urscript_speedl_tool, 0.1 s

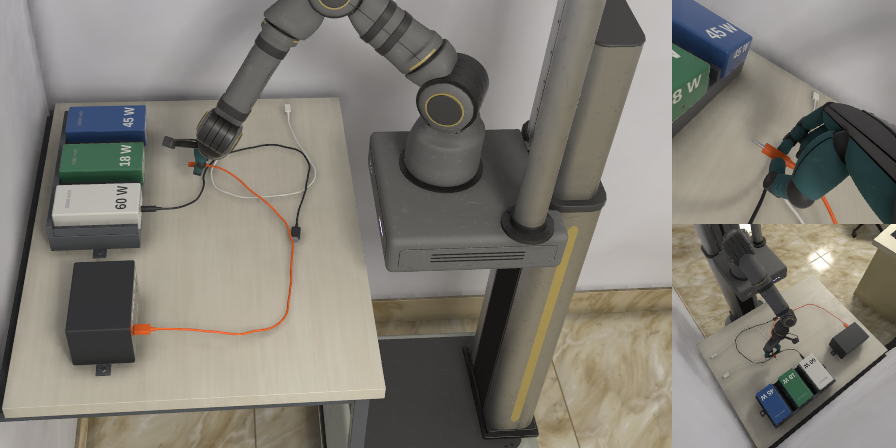R -203 1227 1390, -27 96 1, 6 0 100, 1, tips 15 28 90, 16 46 91, 6 37 56. Base. Camera 1281, 3 70 71, 100 -5 0

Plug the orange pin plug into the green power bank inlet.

speedl(in_tool([0.014, 0.020, 0.030, 0.06, -0.02, -0.28]), a=5)
rq_move(255)
set_thumb([0.003, 0.012, -0.005])
set_index([0.000, 0.000, 0.000])
set_middle([0.000, 0.000, 0.000])
set_base([0.000, 0.000, 0.00])
